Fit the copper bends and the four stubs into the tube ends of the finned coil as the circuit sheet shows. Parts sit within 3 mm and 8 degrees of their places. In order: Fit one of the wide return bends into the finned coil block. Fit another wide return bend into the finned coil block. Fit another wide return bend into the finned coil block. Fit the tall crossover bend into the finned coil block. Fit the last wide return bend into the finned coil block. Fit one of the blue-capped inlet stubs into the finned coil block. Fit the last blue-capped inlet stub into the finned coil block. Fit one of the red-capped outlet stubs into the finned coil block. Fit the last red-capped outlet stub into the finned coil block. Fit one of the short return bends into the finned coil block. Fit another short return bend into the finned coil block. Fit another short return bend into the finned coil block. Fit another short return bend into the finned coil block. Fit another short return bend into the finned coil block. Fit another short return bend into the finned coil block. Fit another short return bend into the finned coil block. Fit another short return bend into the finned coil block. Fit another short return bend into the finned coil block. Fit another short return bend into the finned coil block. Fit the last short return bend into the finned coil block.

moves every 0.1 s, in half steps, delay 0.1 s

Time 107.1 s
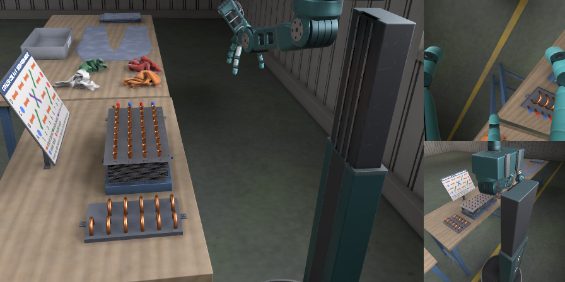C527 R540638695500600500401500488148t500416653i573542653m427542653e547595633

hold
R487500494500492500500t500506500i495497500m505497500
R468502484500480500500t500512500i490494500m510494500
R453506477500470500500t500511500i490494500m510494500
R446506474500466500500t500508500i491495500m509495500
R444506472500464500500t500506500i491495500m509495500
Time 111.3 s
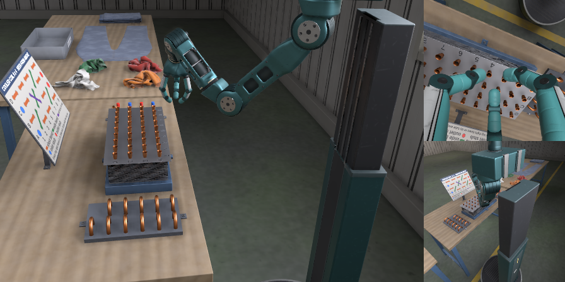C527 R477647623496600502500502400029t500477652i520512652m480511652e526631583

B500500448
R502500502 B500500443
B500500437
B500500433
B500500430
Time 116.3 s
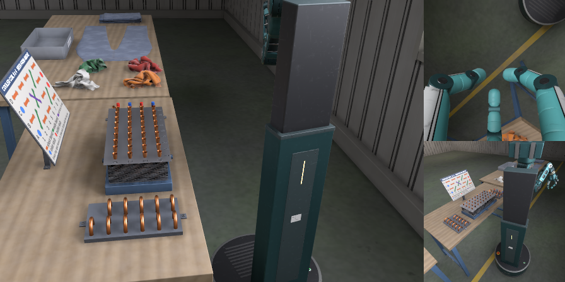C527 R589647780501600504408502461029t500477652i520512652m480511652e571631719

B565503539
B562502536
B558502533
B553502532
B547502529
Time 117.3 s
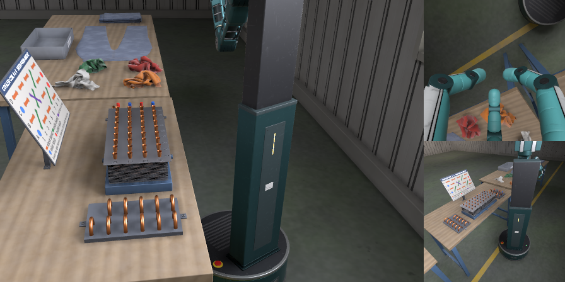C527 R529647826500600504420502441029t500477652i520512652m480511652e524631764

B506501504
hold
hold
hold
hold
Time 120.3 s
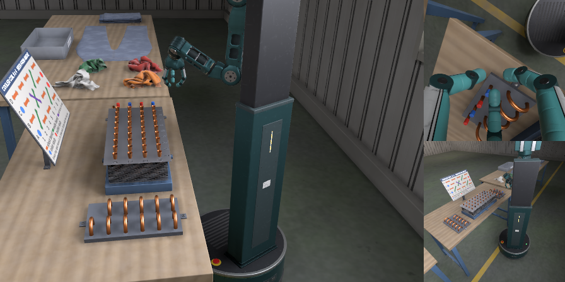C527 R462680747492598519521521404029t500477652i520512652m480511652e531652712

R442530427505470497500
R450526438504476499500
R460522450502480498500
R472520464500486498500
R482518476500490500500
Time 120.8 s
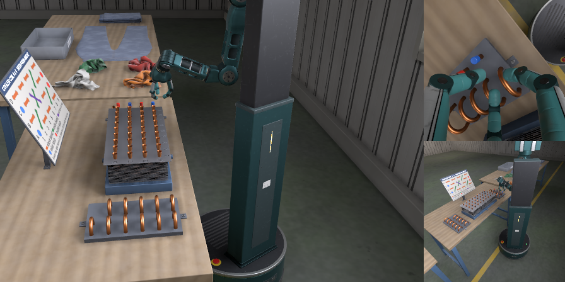C527 R448688729490597523545525414029t500477652i520512652m480511652e525652710

R490510488
hold
R500500500500500500500
hold
R500502502
R499522504
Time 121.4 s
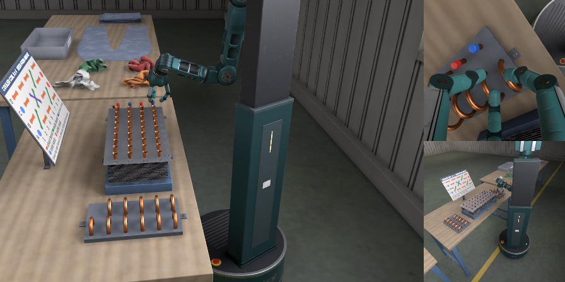C527 R445690725489597523549525416029t500477652i520512652m480511652e524652709

R499544504
R503552505
R507550507
R507542507
R507530505
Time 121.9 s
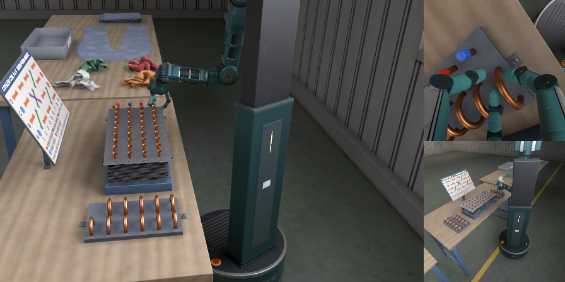C527 R446702727489597523549525416029t500477652i520512652m480511652e526652710

R504516503
hold
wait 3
Rt500502500i498499500m501499500
Rt500504500i497498500m503498500
R498500498i496498500
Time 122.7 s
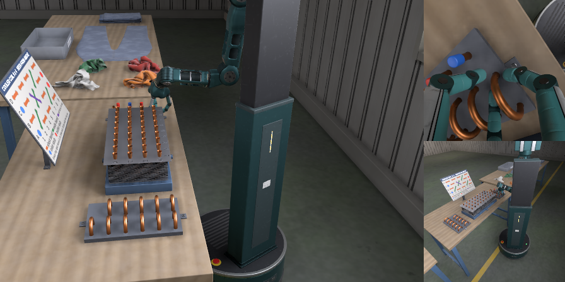C527 R447705727489597523549525416029t500478652i520511652m480511652e527652710

Rt500504500i496498500m504498500
Rt500504500i496498500m504498500
Rt500504500i496498500
Rt500504500i496498500m504498500
Rt500504500i496498500m504498500
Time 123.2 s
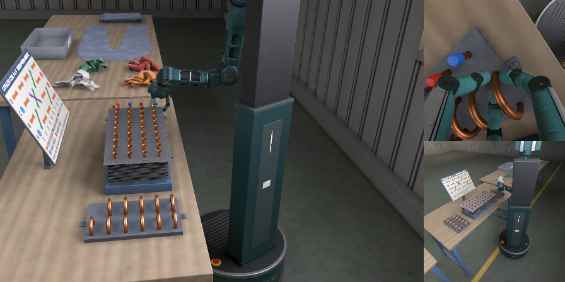C527 R446705727489597523549525416015t500485652i514508652m486508652e526652710

Rt500504500i496498500m504498500
Rt500504500i496498500m504498500
Rt500501499i497498498m503498498
Rt500505497i492495495m508495495
Rt500509495i487493492m513493492
Rt500510495i487493492
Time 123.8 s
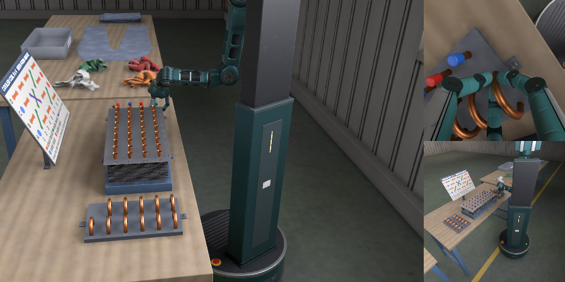C527 R446705727489597523549525416008t500488652i511506652m489506652e526652710

R500494500
R500474498500498500500
R501448492500496500500
R500426476500490498500
R502414458500486498500
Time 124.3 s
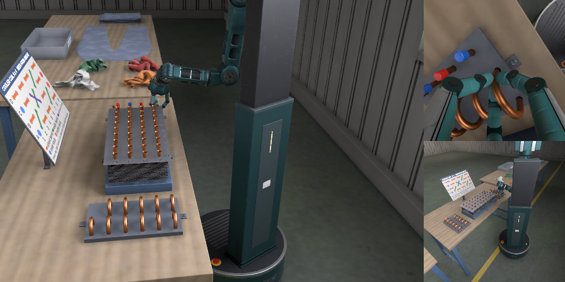C527 R446701727489597523549525417007t500489652i510506652m489506652e527652710

R501408447498484498500
R500408443499484496500
R499418439499484496500
R500430431498484498500
R501450415498482498500
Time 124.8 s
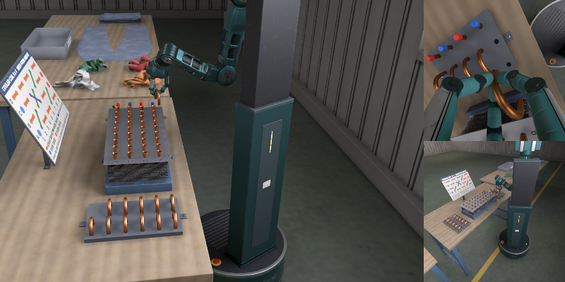C527 R447675712487597521562524425007t500489652i510506652m489506652e522651707

R502468401498482498500
R501478392498484498500
R500484390498484498500
R500490390498482498500
R501494391498482498500
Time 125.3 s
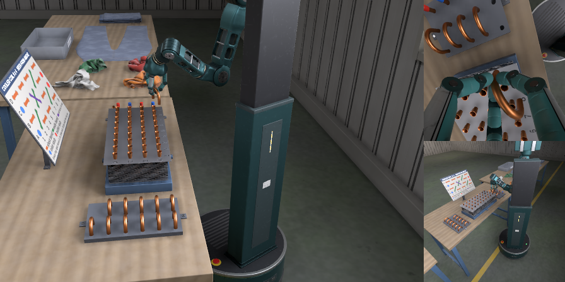C527 R447666688486597518572523435007t500489652i510506652m489506652e514649697

R501496391498482498500
R501498391498482498500
R501498391498482498500
R501498391498482500500
R501500392498482500500
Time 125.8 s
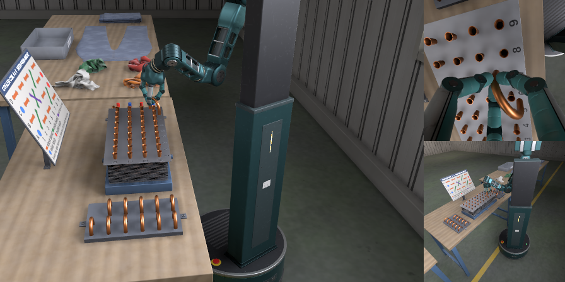C527 R448665655485598516584521450007t500489652i510506652m489506652e509643682

R501500392498482500500
R501498391498482500500
R501498392498482500500
R502500399498484500500
R501502407498486500500
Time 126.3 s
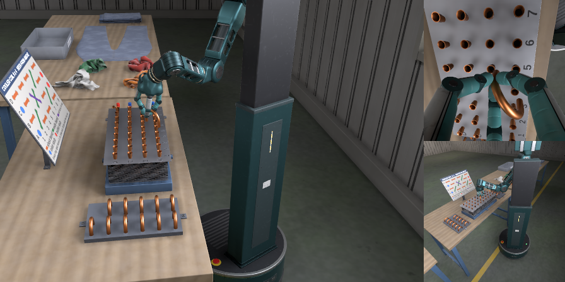C527 R449665625483598513591521465007t500489652i510506652m489506652e506634665

R500504419498488500500
R502506435496488499500
R500508453498492500500
R501508470498494500500
R501504484
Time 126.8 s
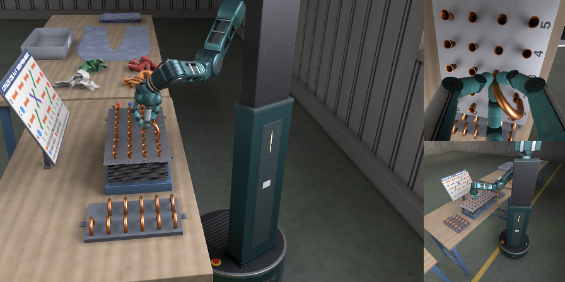C527 R449667605482598510595520475007t500489652i510506652m489506652e505622653

hold
hold
hold
hold
hold
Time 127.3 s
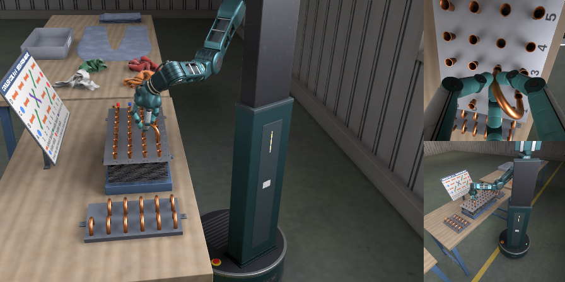C527 R449667602482598509595520476007t500489652i510506652m489506652e505621652

R500506500500500502500
R500512500
R502520500500502500500
R502522500
R500522500
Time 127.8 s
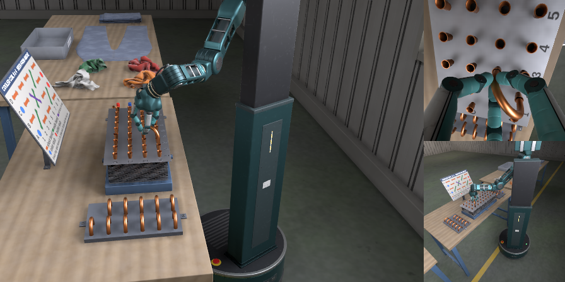C527 R449671603482598509595520475007t500489652i510506652m489506652e505622652

R500520500
R500512500
hold
hold
Rt500507497i491495495m509494495
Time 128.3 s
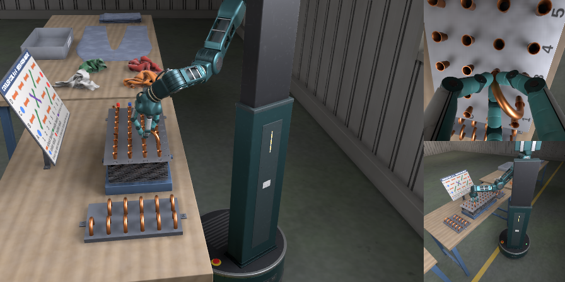C527 R449674602482598509595520475007t500489652i510506652m489506652e505622652

Rt500502499i497498498m503498498
Rt500499500i501500500m499500500
Rt500499500m499501500
Rt500498500i501501500m498501500
Rt500498500i502501500m498501500
Rt500494500i505503500m495503500
